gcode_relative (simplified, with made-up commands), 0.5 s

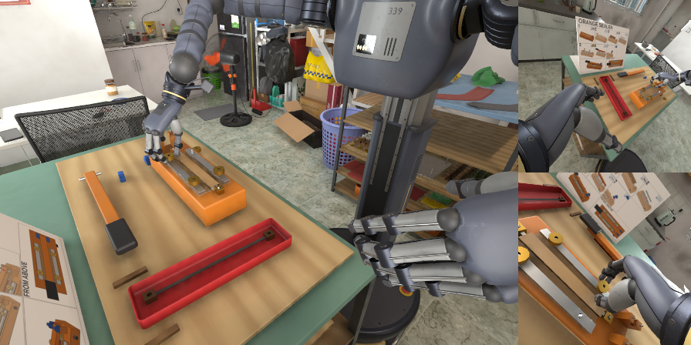R 559 -273 97, -1 -1 -100, 97 24 -1, 29, tips 15 25 124, 24 69 125, 6 68 125, -10 41 63, -21 39 58. L 517 297 256, -36 -74 -57, -93 31 18, 96, tips 15 12 123, 21 -106 124, 4 -106 125, -13 -107 122, -28 -104 102. Base. Camera 766 371 441, -51 -67 -54, -78 63 -3

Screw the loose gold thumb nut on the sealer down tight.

T1 G91 G1 X0.3 Y-0.2 Z0.3 A0.0 B-0.1 C24.9 S28.5
T1 M100 (ring) 0.1 -0.2 2.6
T1 M100 (little) -0.4 0.8 1.9
